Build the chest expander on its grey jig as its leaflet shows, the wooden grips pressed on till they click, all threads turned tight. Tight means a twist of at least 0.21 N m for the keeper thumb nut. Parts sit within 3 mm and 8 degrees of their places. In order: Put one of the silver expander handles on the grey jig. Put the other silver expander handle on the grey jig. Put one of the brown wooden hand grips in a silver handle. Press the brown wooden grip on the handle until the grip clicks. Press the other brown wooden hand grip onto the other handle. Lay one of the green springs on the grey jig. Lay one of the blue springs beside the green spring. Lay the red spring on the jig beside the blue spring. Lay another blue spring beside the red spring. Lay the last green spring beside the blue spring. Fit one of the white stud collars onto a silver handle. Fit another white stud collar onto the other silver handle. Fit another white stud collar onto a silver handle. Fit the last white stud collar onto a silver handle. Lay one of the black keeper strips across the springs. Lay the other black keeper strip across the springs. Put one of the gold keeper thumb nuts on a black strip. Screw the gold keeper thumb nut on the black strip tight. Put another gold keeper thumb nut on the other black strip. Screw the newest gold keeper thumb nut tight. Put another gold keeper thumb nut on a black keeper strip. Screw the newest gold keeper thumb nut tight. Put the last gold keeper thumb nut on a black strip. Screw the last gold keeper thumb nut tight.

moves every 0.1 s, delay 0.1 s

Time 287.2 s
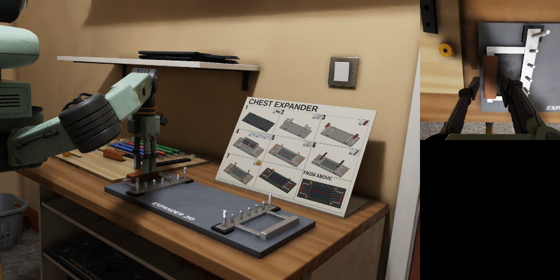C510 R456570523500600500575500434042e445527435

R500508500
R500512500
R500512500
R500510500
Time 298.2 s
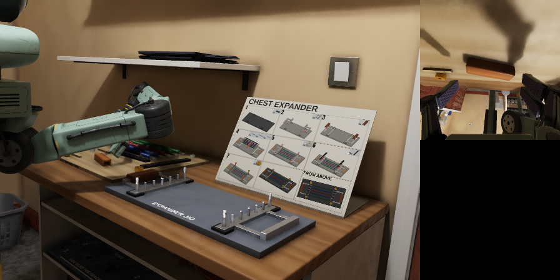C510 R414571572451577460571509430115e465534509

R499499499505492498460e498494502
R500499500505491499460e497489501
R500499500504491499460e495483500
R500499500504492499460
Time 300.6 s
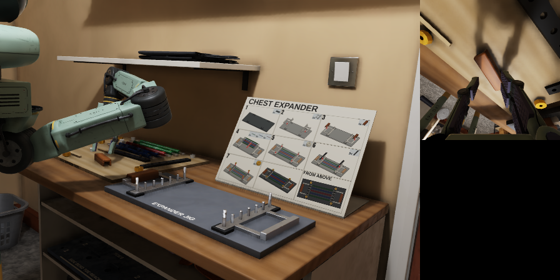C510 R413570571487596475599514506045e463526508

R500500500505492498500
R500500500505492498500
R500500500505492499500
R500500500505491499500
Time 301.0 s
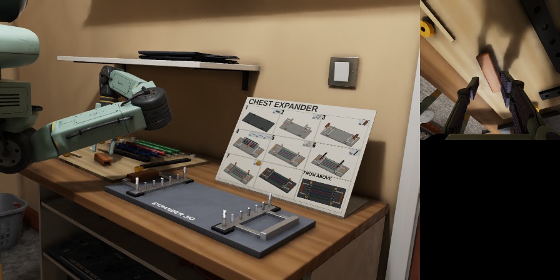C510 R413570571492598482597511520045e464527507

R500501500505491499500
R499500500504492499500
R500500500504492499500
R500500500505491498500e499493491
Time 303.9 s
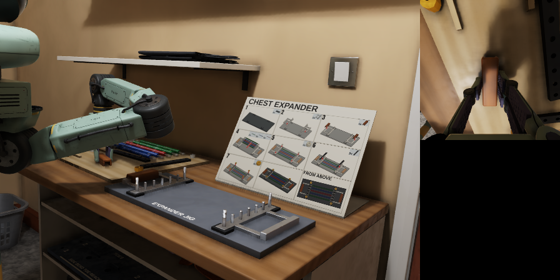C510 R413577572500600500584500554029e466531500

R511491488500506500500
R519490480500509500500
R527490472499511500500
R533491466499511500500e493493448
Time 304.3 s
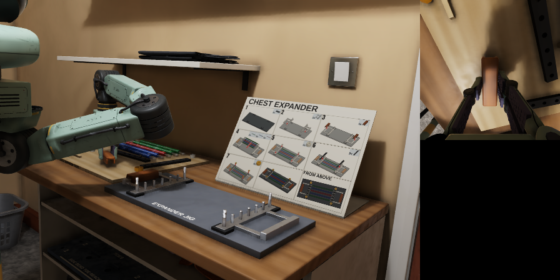C510 R419573565500600501589500545029e466530492

R536491462500510500500e487490440
R537491461500510500500e485496444
R538491460499511500500e481495446
R538492460499511500500e476491449
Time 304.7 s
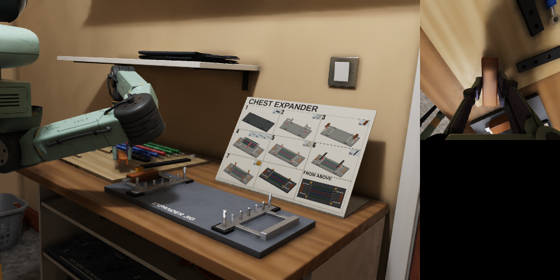C510 R436569550499600501595500530029e463529468

R538493460499510499500e477497455
R538495461499510499500e479503461
R538497462499511500500e474494463
R538497460500511500500e473494467
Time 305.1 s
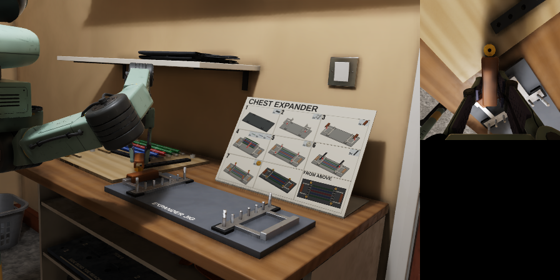C510 R453567533499600500599501515029e454528447

R538497460500511499500e478502472
R537498461499510499500e482504478
R539499460499511500500e478492481
R539499460499511500500e479489484
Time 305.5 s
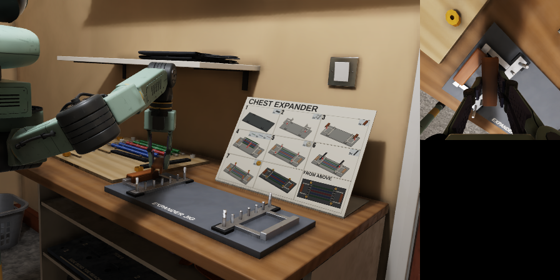C510 R470566516499600500600501498029e444528434

R538499460500510499500
R537500462500510499500
R539501460500511499500
R538501461499511499500
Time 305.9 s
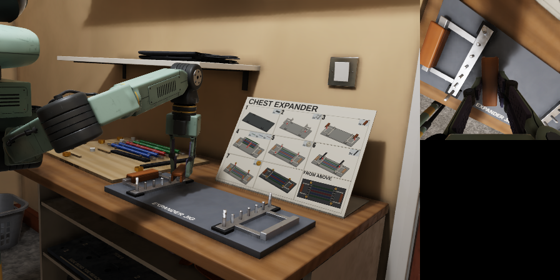C510 R487566500499600501598501482029e438526428

R538501461499511499500
R537501462499510499500
R538501462500510500500
R539501462500511500500
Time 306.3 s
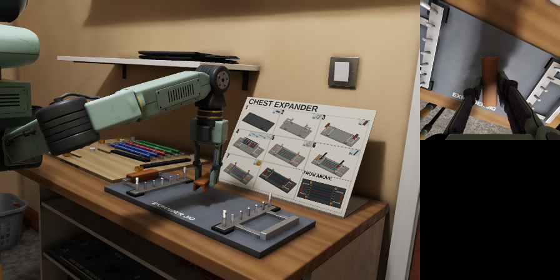C510 R505566482499600500594501466029e437528427

R538501462499510499500
R538501461499510499500
R538501462499511499500
R538501463499511499500
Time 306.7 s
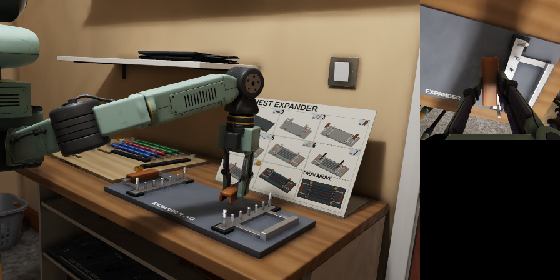C510 R522566466498600501588502452029e442529430

R535501466499510499500
R531500471499510499500
R524501479499509499500
R516500487499508499500
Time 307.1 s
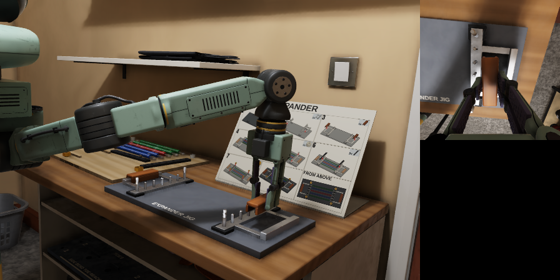C510 R536567452499600501579502439029e450530440

R509500494499505499500
hold
hold
hold
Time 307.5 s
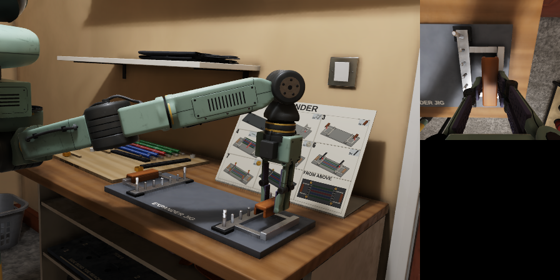C510 R540567449499600500575500434029e453530444

hold
R506504494501500499500
R512507489
R511509490
R507509495
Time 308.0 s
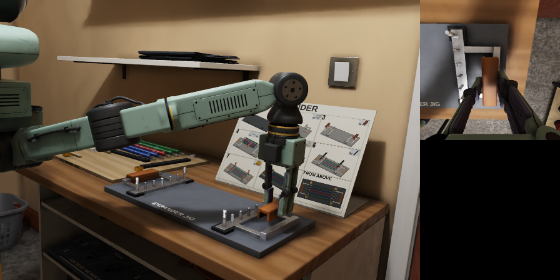C510 R542568447500600501575501434029e455531447

R503508497
R501508499
R501505499
R501502499
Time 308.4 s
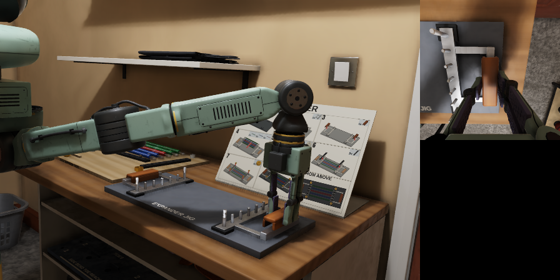C510 R544572445500600501575500434029e456533448

R499502500
R498502502
R499501501
R500503500
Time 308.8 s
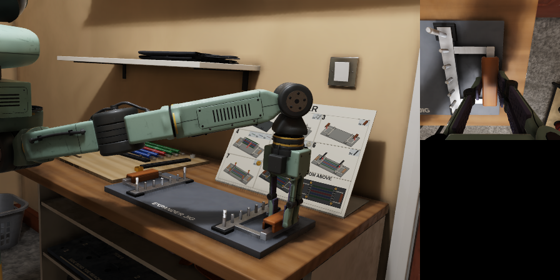C510 R544573445501600500575500434029e456533447

R500506500
R500509500
R500511500
R500511500
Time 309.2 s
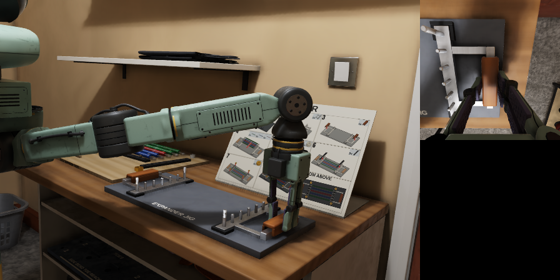C510 R544576445501600501575500434029e456534446

R500512500
R500514500
hold
R500513500
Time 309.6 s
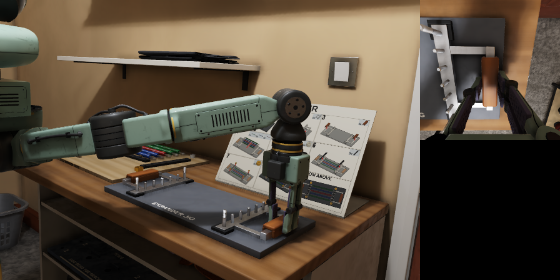C510 R544576445501600500575499434030e455535446

hold
hold
R500505500
R500500501
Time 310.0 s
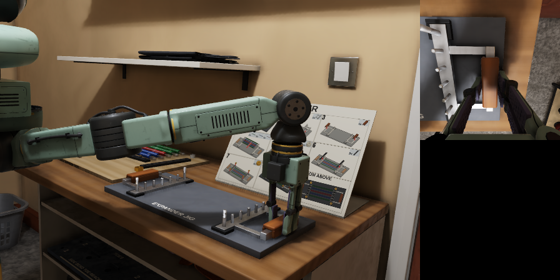C510 R544577445501600501575499434029e455535445

R500496501
R500494501
R499494500
hold
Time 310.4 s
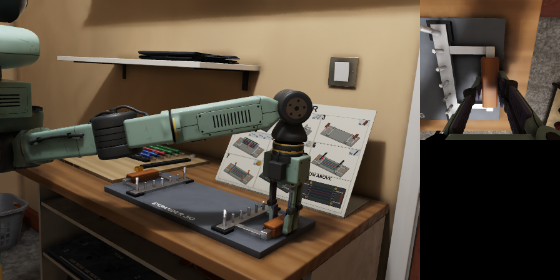C510 R544576445501600500575500434029e455535446

hold
hold
R499499500
R499502500501500500512
R499502500
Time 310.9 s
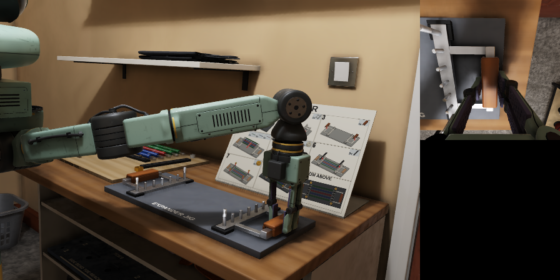C510 R544576445501600500575499434029e455534446

R499501500
R500501501500500501500
R500500500
R500493500
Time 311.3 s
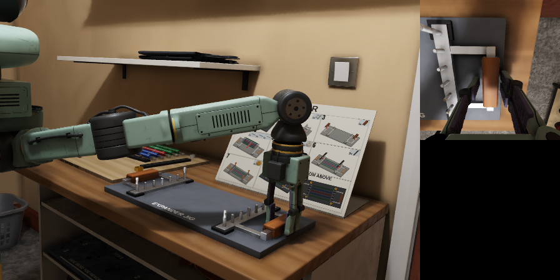C510 R544576445501600501575500434041e455535446

R500487500
R499483502500501500500
R498483505500502500500
R494486515500505500500
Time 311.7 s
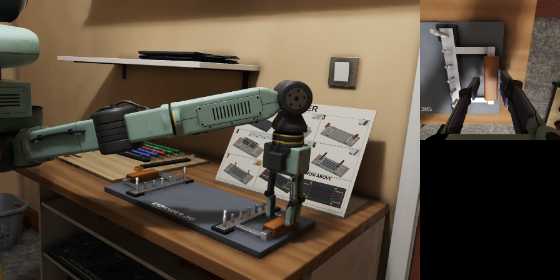C510 R544570446501600501574500433042e456531448

R488491527500509500500
R483495538500511500500
R479498546500512500481
R478502551501512501500
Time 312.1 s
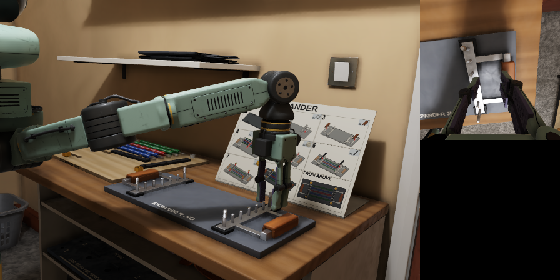C510 R538567458501600500565499424041e452530443

R478504551501512501500
R478506551501512501500
R477506551501512500500
R477507551501512500500
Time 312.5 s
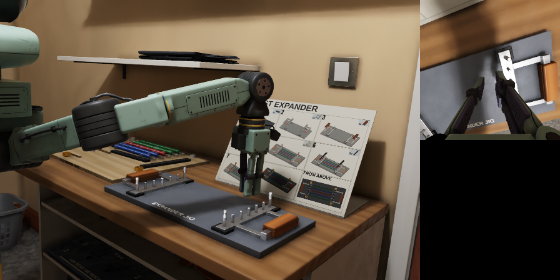C510 R526569483501600500548499412023e449528439

R478508551501512501500
R478508552501512501500
R478508551501512500500
R478508551501512500500
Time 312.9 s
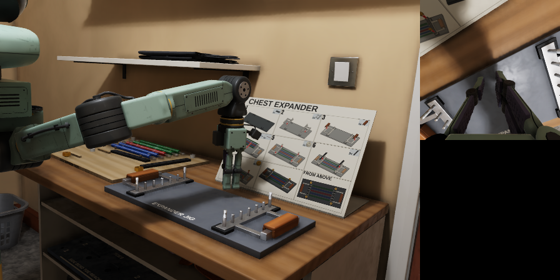C510 R516572502501600500534500406023e450527441

R478507551500513501500
R478506551500513501500
R478504550501512500500
R478503550501512500500
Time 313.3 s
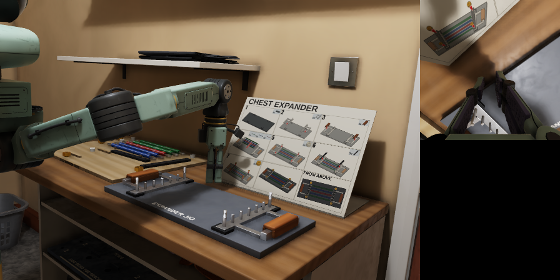C510 R504575526501600500513500401022e455525451

R479501549500512500500
R478499551501512500500
R477498551501512500500
R478498549500512501500e514503534
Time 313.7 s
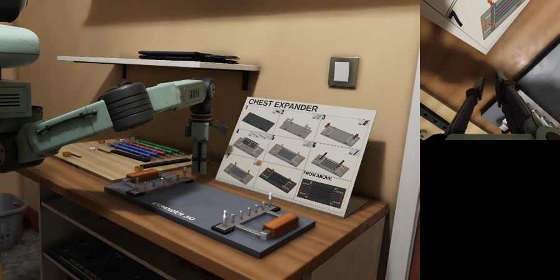C510 R495575545501600500497500400023e458522461

R479498549500512501500e515510536
R478498551501512500500e512505539
R478497551501512499500
R478497550500512500500
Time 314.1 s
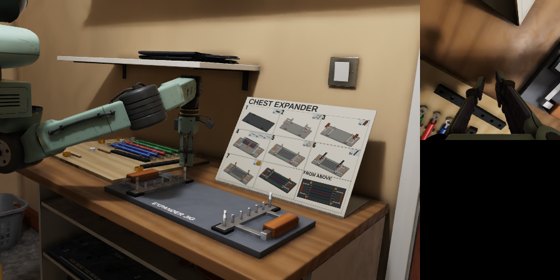C510 R485574566500600500479500402023e463523477

R478497551500512500500
R478498549501512500500
R478497549501512500500
R478497550500512500500
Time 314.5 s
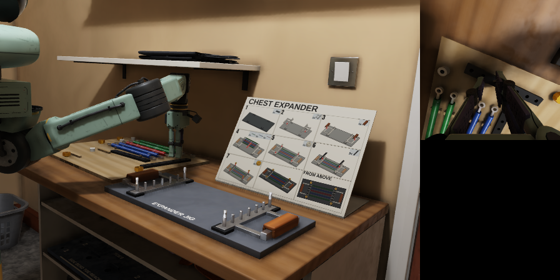C510 R474573588500600500461500408023e463520496

R478498551500512500500
R478499551501512500500
R478500550501512499500
R479500546501512499500
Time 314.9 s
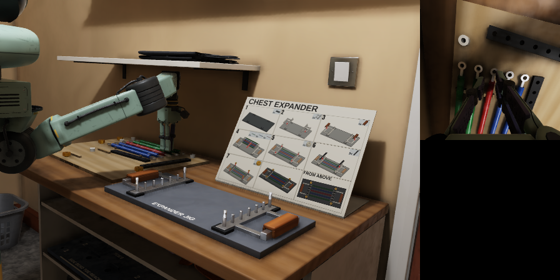C510 R464572610500600499445500416022e458520518

R481500542501511500500
R486501532501509500500
R492501520500507500500
R497500509
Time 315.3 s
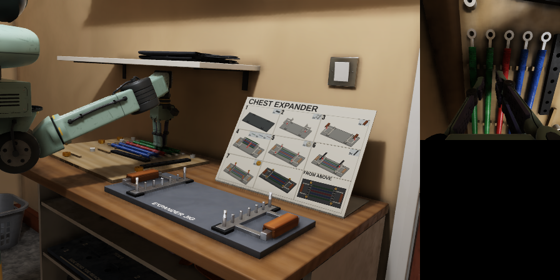C510 R456573626500600499433500426023e450521535

hold
R500500499501500499500
hold
hold
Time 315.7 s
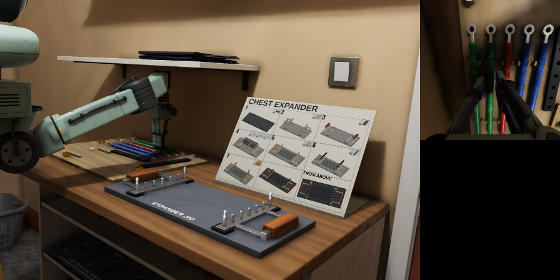C510 R455573627501600500432500427023e449521537

hold
hold
R491504509500501500500
R482508517500502501500
R479511521
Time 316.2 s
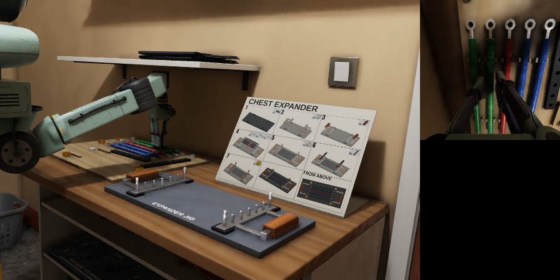C510 R452574629500600500431500428023e449522538

R481512520
R489509512
R496505504
R500502500
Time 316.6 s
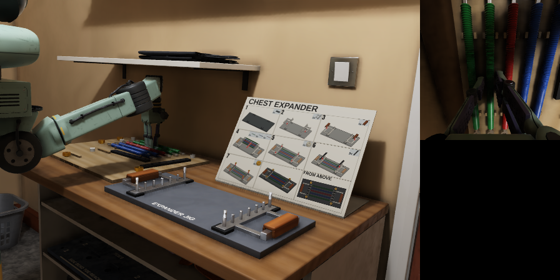C510 R446578636500600500430500428023e444525546

hold
hold
R500499500500500500485
hold
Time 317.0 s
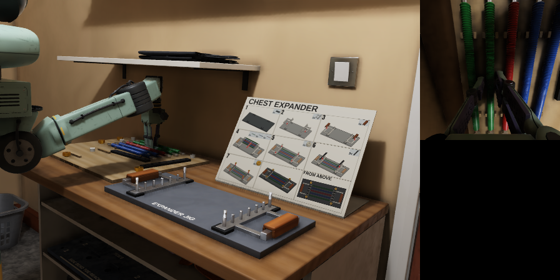C510 R446578636500600500430500428022e445525545

hold
hold
hold
hold
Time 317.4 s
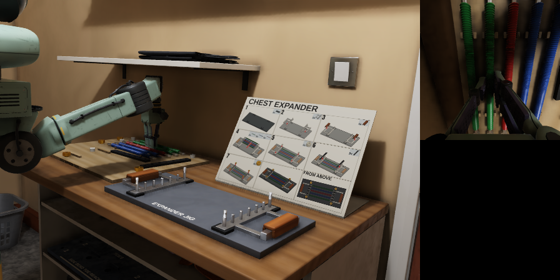C510 R445578635500600500431500428016e445525545

hold
R500493501
R500487500
R500483494
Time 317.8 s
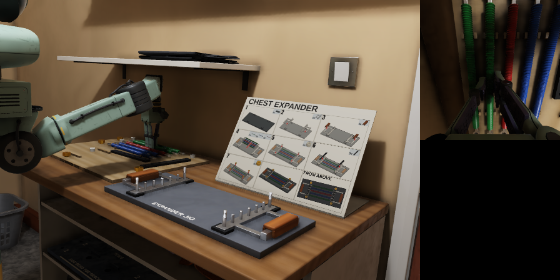C510 R445576636500600500431500428015e444524546

R499485485
R497491472
R496497459500499500500e522492459
R496500450e526501452
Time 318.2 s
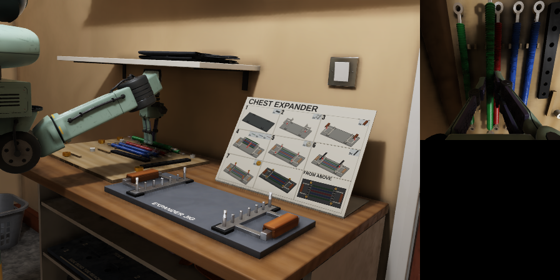C510 R445572627500600500430501428015e447520539

R497499445e524502449
R498499444
R498499445
R499501444499499501500e511500447
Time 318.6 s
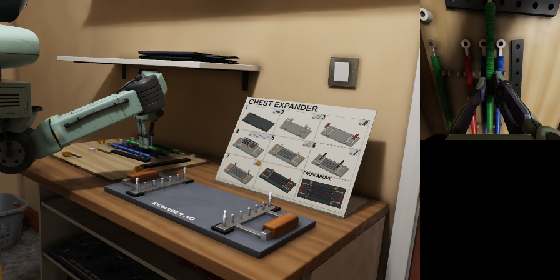C510 R445572604501600501431501428015e458519517

R501501443e512512449
R503502445e509514450
R503502444e504510447
R504500445e498506447
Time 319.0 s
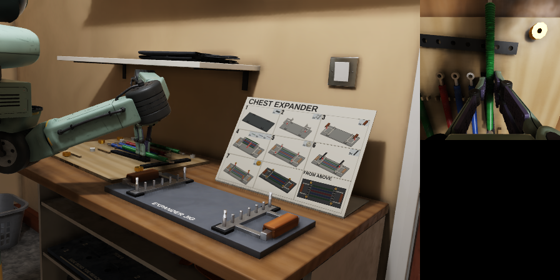C510 R446572579501600501431501427015e463521494

R505497447499499501500e494505449
R505495456e492503458
R505492468
R505492472e489494473
